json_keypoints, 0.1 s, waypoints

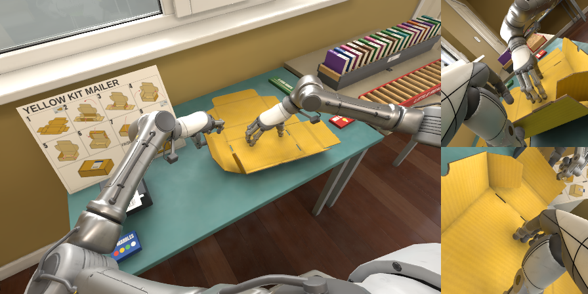R 640 -26 15, 16 3 -99, 10 99 5, 104, tips 9 -11 133, 25 108 136, 7 113 135, -11 113 131. L 636 174 106, 21 -38 -90, -17 89 -42, 25, tips 15 -22 122, 17 -79 123, 6 -47 80, -11 -43 71. Base. Camera 120 288 649, 64 -17 -75, -33 -94 -7
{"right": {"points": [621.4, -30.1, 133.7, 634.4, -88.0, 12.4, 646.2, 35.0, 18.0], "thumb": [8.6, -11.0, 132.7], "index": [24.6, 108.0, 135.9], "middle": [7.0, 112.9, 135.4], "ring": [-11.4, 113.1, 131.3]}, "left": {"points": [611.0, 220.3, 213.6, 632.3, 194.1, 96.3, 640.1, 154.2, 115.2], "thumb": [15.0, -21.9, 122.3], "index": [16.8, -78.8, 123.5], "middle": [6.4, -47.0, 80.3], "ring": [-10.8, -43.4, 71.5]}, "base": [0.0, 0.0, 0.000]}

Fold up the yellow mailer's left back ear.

{"right": {"points": [620.3, -31.7, 115.9, 631.8, -83.3, -5.1, 641.9, 26.0, -0.8], "thumb": [9.6, -2.6, 135.3], "index": [28.4, 97.3, 137.8], "middle": [7.5, 112.1, 135.3], "ring": [-11.4, 113.0, 131.4]}, "left": {"points": [629.9, 250.6, 184.8, 650.5, 225.1, 67.3, 658.2, 186.0, 85.2], "thumb": [14.8, -22.6, 122.5], "index": [16.3, -78.7, 123.4], "middle": [6.4, -47.0, 80.9], "ring": [-10.8, -44.0, 71.2]}, "base": [0.0, 0.1, 0.000]}
